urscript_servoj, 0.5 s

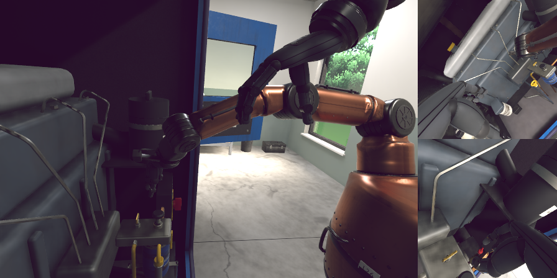R joints -9 79 -6 37 -54 60 108, 711 -158 1050, 18 11 -98, 30 -95 -5, 16, tips 12 19 104, 13 59 105, 5 37 62, -9 34 56. L joints -19 14 1 103 -47 40 44, 507 103 1319, 0 0 -100, -100 0 0, 81, tips 13 10 103, 18 -89 104, 3 -89 105, -11 -90 102. Torso joints 287. Camera 646 392 1371, -15 -94 -29, -99 14 8
servoj([-0.1545, 1.3767, -0.1084, 0.6416, -0.9479, 1.0513, 1.8841]) # right
rq_move(205) # right
set_thumb([0.012, 0.019, 0.104]) # right
set_index([0.013, 0.059, 0.105]) # right
set_middle([0.005, 0.037, 0.062]) # right
set_ring([-0.009, 0.034, 0.056]) # right
servoj([-0.3247, 0.2479, 0.0249, 1.8048, -0.8116, 0.7003, 0.7637]) # left
rq_move(0) # left
set_thumb([0.013, 0.010, 0.103]) # left
set_index([0.018, -0.089, 0.104]) # left
set_middle([0.003, -0.089, 0.105]) # left
set_ring([-0.011, -0.090, 0.102]) # left
set_torso([0.287])

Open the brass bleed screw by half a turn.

servoj([-0.1752, 1.4937, -0.1329, 0.5672, -0.9600, 0.9918, 1.9815]) # right
rq_move(204) # right
set_index([0.012, 0.060, 0.105]) # right
set_ring([-0.009, 0.034, 0.055]) # right
servoj([-0.3256, 0.2476, 0.0251, 1.8053, -0.8123, 0.7009, 0.7648]) # left
